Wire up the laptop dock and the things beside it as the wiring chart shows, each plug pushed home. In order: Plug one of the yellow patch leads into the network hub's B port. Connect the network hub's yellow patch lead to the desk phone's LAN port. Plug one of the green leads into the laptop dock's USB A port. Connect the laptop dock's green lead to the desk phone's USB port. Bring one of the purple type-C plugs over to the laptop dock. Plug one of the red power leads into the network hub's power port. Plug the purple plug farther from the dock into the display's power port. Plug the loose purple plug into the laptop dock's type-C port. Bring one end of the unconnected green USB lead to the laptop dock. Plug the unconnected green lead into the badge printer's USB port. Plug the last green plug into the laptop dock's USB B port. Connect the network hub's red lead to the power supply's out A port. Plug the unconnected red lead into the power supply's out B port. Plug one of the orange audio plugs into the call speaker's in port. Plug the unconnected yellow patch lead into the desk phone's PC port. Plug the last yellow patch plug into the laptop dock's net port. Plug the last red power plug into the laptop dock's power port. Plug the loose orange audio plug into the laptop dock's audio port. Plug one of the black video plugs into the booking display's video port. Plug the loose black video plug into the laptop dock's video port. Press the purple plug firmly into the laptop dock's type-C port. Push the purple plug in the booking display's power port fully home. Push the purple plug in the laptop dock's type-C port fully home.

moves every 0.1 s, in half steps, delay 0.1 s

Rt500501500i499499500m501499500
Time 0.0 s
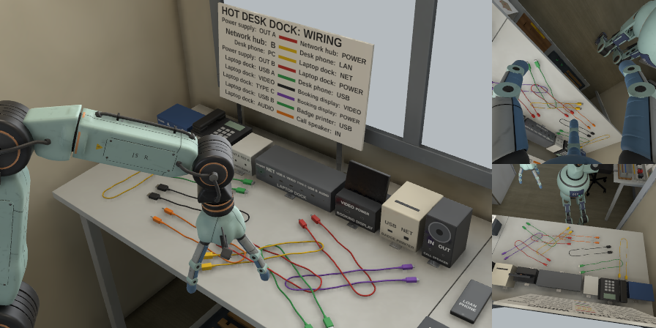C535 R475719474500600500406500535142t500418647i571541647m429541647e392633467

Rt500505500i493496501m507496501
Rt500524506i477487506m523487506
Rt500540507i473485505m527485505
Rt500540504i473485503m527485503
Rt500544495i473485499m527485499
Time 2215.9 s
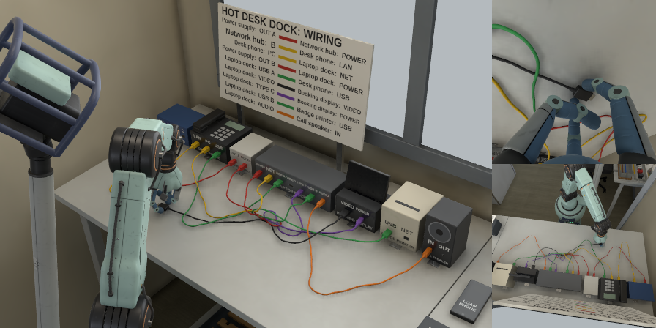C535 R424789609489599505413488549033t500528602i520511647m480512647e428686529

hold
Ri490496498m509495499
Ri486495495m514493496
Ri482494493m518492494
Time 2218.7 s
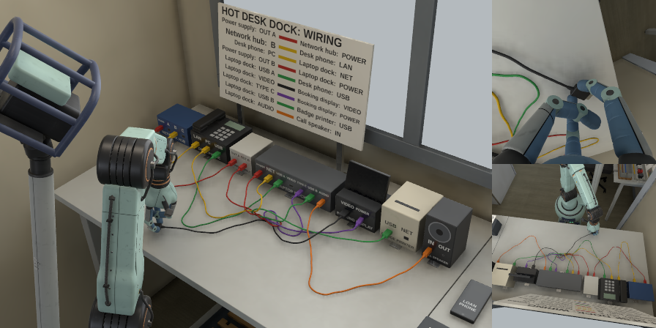C535 R421785583488599501402488512025t500528602i515506648m484506648e427678509

R508500458497488499500
R509498460497488499500
R510498462500488500500
R511498463500488500500
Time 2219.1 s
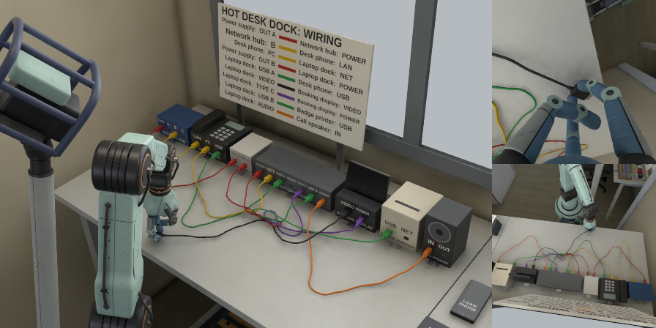C535 R423785574488599500401488503025t500528602i515506648m484506648e427676502

R511500463499488498500
R512500465497490499500
R513498467498490501500
R514498469500490500500
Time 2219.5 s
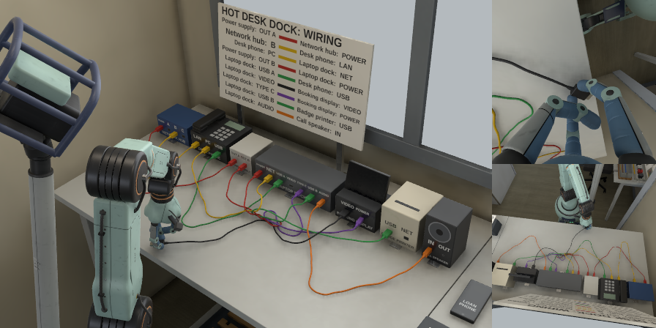C535 R425784566488599498401488495025t500528602i515506648m484506648e426675495

R514498469500490500500
R513498471500492500500
R514498476499492498500
R512498477499492498500
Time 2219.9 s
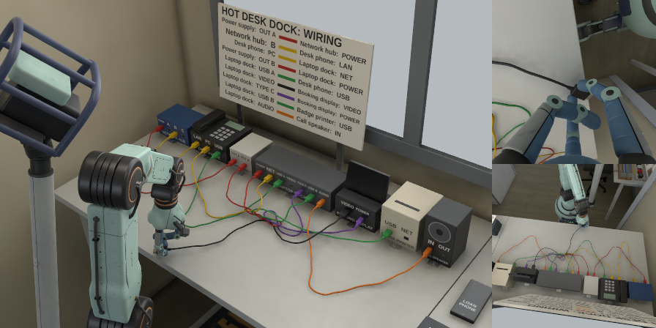C535 R428784559488599498402488488025t500528602i515506648m484506648e424674490

R511500480500494500500
R506500487
hold
hold
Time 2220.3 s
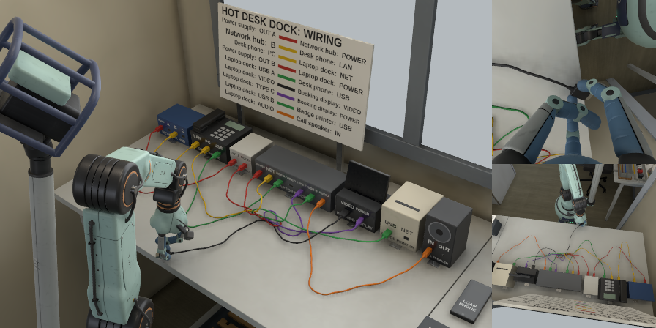C535 R430784556488599498402488484025t500528602i515506648m484506648e423674486

hold
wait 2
R505500501500504500500
R510500506500508500500
R513500506500512500500
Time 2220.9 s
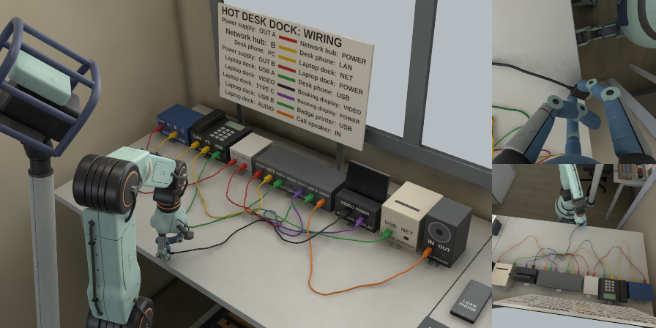C535 R431784556488599498402488485025t500528602i515506648m484506648e423674487

R513502506500514500500
R515502505500514500500
R516502507500514500500
R514504508500516500500
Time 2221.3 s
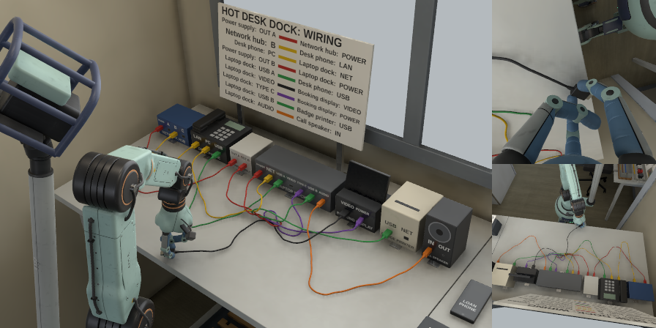C535 R434784557488599499401488495025t500528602i515506648m484506648e422674488

R514504508499518498500
R513504506499518498500
R513504506500516500500
R513506506500516500500
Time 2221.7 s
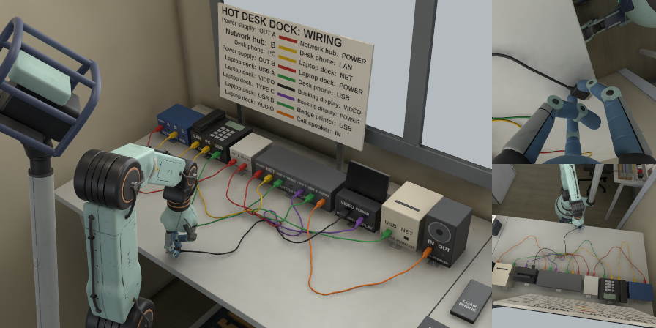C535 R437785559488599500401488508025t500528602i515506648m484506648e423674490

R512506505502514499500
R509506504502512499500
R507506505500510500500
R505504504500508500500
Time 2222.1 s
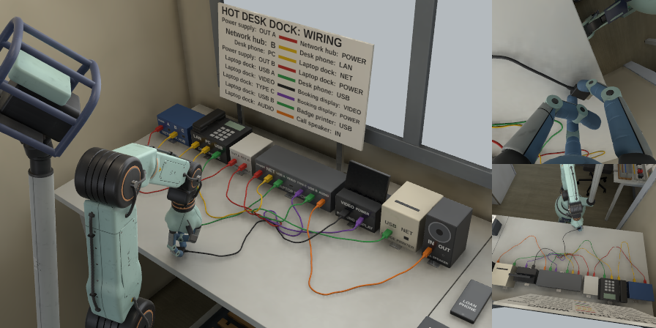C535 R439786560488599502402488519025t500528602i515506648m484506648e423674492

hold
R499498498500500500500
hold
R500500500
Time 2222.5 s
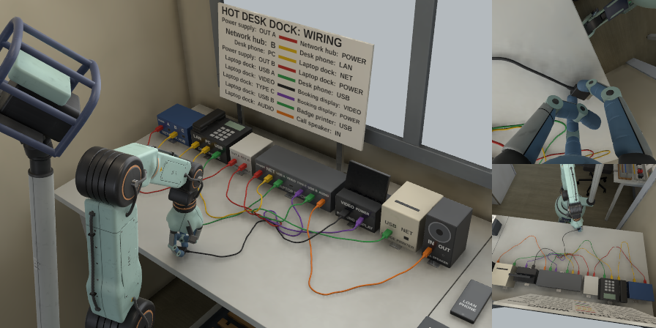C535 R440787561488599502403488522025t500528602i515506648m484506648e423674493

R500504500
R500508500
R500510500
R500510500
